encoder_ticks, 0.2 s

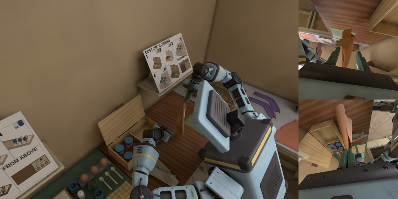R joints 151 36 -78 94 -52 87 -19, 455 -81 378, 2 50 -87, -100 2 -1, 2. L joints 130 56 -84 117 129 -50 142, 452 83 236, 0 -82 -57, 100 -2 3, 50. Torso joints 336. Base. Camera 38 733 1141, 51 -57 -65, -74 -67 0
3764,2460,1163,3123,1461,3042,1828,2,3530,2681,1087,3383,3518,1475,3662,50,336,0,0,2048

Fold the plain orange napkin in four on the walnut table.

3770,2467,1159,3134,1454,3034,1855,0,3532,2679,1083,3386,3509,1484,3676,50,336,0,0,2048
